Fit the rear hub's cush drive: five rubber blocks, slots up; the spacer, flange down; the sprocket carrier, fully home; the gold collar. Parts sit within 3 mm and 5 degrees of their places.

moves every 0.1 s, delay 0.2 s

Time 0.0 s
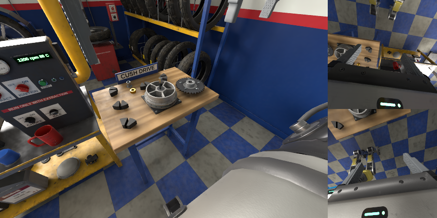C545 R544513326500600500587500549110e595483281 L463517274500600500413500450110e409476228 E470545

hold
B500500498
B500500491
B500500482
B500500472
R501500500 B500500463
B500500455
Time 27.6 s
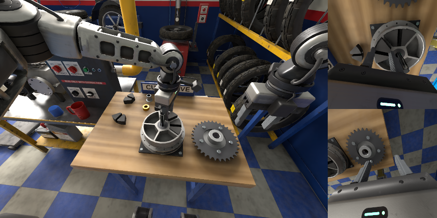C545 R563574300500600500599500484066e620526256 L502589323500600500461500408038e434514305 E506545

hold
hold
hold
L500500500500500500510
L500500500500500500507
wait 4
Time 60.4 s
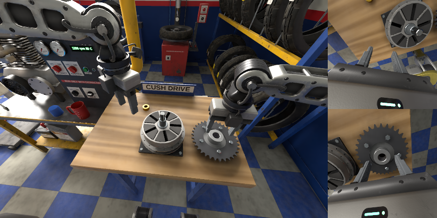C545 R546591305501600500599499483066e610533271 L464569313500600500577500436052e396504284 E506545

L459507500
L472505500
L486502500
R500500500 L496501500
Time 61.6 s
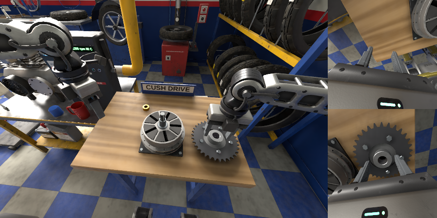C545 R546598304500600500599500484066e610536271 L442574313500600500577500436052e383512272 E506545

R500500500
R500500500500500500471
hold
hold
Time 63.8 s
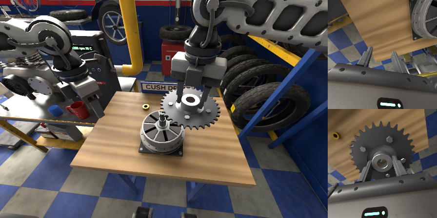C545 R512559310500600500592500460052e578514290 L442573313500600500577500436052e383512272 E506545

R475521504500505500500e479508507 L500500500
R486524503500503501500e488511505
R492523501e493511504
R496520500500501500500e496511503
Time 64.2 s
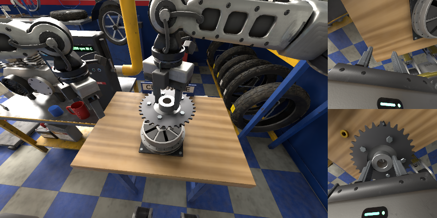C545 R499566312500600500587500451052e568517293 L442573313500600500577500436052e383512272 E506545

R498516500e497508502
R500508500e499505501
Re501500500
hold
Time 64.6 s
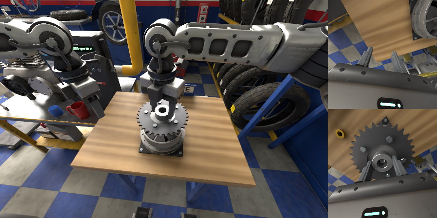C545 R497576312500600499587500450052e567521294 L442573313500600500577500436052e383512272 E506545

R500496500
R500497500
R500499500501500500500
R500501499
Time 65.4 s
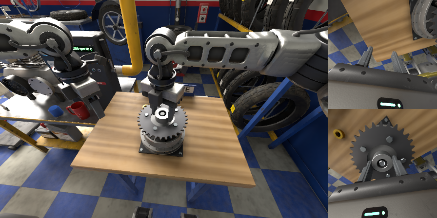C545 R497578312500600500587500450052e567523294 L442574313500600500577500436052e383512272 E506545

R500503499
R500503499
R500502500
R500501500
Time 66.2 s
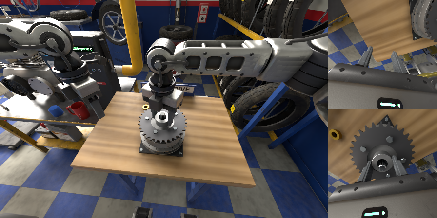C545 R497583312500600500587500450052e567525295 L442574313500600500577500436052e383512272 E506545

R500502500
R500502499
R500502499
hold
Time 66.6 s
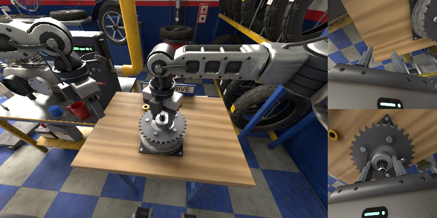C545 R497585312500600500587500450052e567526295 L442574313500600500577500436052e383512272 E506545

hold
R500499500
R500501500500500500510
R500500500
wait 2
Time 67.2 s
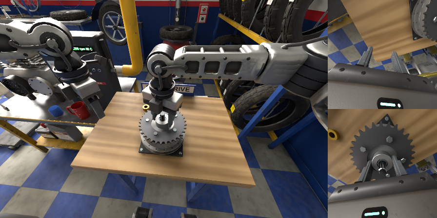C545 R497586312500600500587500450062e567526295 L442574313500600500577500436052e383512272 E506545

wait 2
R501490499 L502491502
R503478499 L505485506
R512467498 L514497516
R523464495500499500540 L523514527
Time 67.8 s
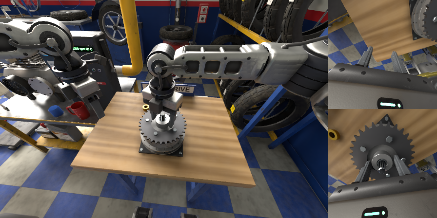C545 R497583312500600500587500450062e568524295 L443571314500600500577500436052e384511273 E506545

R536473493500499500540 L529524533
R547485491500500500540 L530526534e535499534
R552496489500500500518e548498479 L530527534
R552502489 L530527534
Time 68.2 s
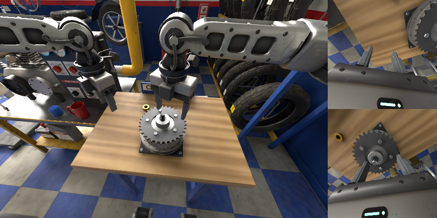C545 R509570310500600501587501451102e581519290 L452577325500600500577500436052e396510287 E506545

R552506489 L530527533
R552508489 L529527533
R550507490499501499500 L528526533
R547506491 L526524531
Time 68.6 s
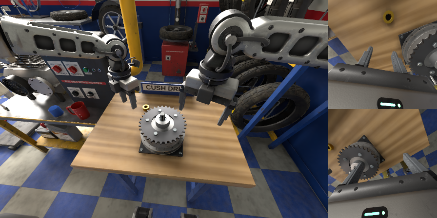C545 R531571305499600501587501451110e602521278 L465589339500600499577500436052e412514299 E506545

R537505493 L520521523
R526504494 L512516514
R512502497 L505509507
hold
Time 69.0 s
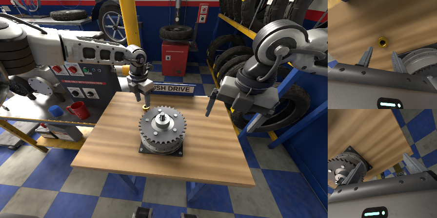C545 R549574301500600500587501450110e613524266 L475598350500600500577500436052e424522305 E506545

R500500500
hold
hold
hold
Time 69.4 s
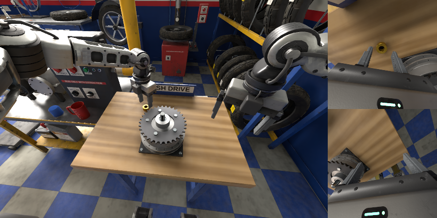C545 R551574301500600500587500450110e614525265 L475600351500600500577500436052e425522305 E506545

L499507501
L499515502
L499519501
L499516501
L500509500
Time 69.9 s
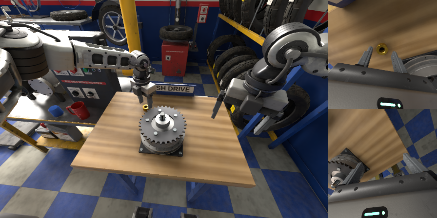C545 R551574301500600500587500450110e614525265 L475604352500600500577500436052e426525306 E506545

hold
L500500500
L500500500500500500467
hold
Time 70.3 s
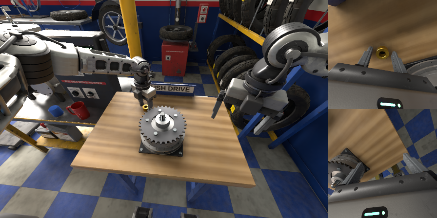C545 R551574301500600500587500450110e614525265 L475607352500600500577500436052e426526306 E506545

hold
hold
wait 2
L501490498
L502479496
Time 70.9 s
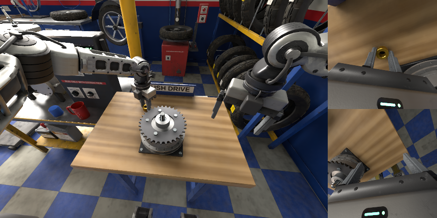C545 R551574301500600500587500450110e614525265 L475607352500600500577500436033e426526306 E506545

L506468489
L510461481
L512457477e496471493
Re500496499 L514457475
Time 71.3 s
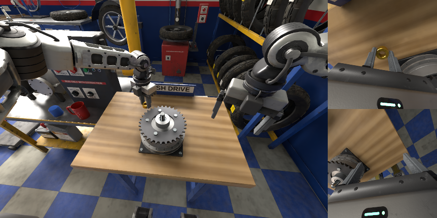C545 R551574301500600500587500450110e614525265 L477597349500600500577500436033e424519304 E506545

L517462470
L518467465
R500500500 L520473462
L522477460
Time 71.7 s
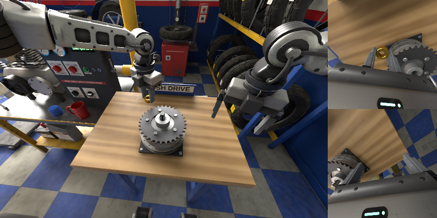C545 R551574301500600500587500450110e614523265 L484580337500600501577501436033e423508301 E506545

L522483459
L521488461
L517496469
L512502479
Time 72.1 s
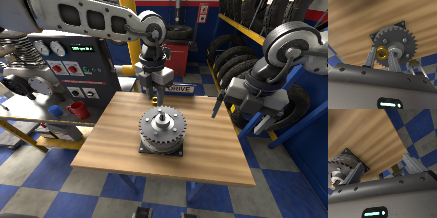C545 R551574301500600500587500450110e614523265 L493571320500600501577501436033e426501299 E506545

L506503490
L502501497
hold
hold
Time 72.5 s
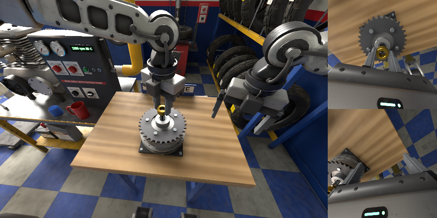C545 R551574301500600500587500450110e614523265 L497571312500600500577500436033e428500299 E506545

L500503501
L500507501
L499508501e502500501
L499509500
L500511500
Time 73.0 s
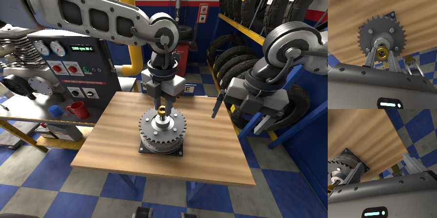C545 R551574301500600500587500450110e614523265 L497573312500600500577500436033e428501299 E506545

L500515500
L500514500
L500510500
L500505500
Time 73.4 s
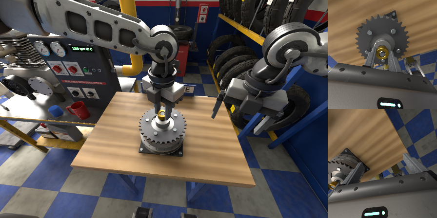C545 R551574301500600500587500450110e614523265 L497578312500600500577500436033e429503301 E506545

hold
hold
L500500500
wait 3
L500500500500500500511
hold
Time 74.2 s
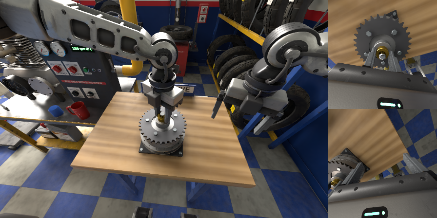C545 R551574301500600500587500450110e614523265 L497580312500600500577500436033e429503301 E506545

hold
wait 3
L498491499
L494481498
L480476495
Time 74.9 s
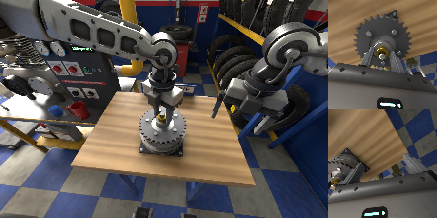C545 R551574301500600500587500450110e614523265 L497580312500600500577500436044e429503301 E506545

L465476491500500500540
L456477488500500500540
L454478488500500500540
L455479488499500501526
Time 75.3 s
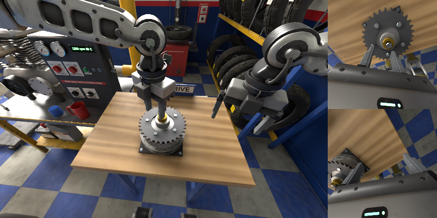C545 R551574301500600500587500450110e614523265 L486570309500600500577500436077e415499294 E506545

L457481489499500501500e460500472
L466485491
L476490494
L488495497
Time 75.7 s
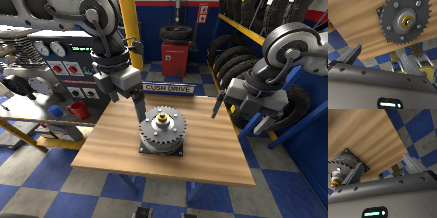C545 R551574301500600500587500450110e614523265 L468561305500600500577500436110e398499283 E506545

hold
hold
hold
hold
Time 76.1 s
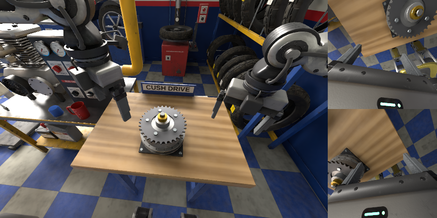C545 R551574301500600500587500450110e614523265 L463559303500600500577500436110e395500281 E506545

hold
hold
hold
hold
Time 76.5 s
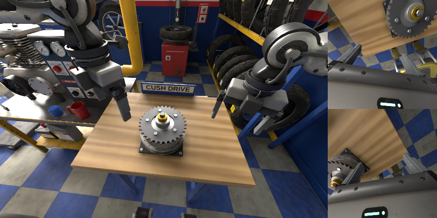C545 R551574301500600500587500450110e614523265 L463559303499600500577500436110e395500281 E506545

hold
hold
hold
hold
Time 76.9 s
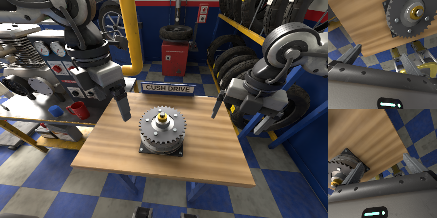C545 R551574301500600500587500450110e614523265 L463559303500600500577500436110e395500281 E506545

done
